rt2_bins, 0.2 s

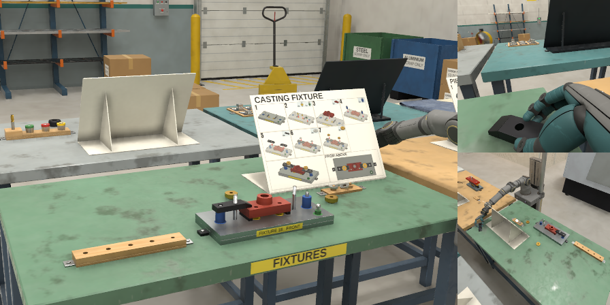R 794 79 16, 43 62 -66, 84 -54 4, 23, tips 12 21 104, 20 55 105, 6 58 105. Base. Camera -791 1320 578, 86 -43 -28, -44 -90 2

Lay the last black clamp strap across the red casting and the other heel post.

0 128 128 133 128 128 128 231 128 123 130 128 131 129 128 130 130 128 128 128
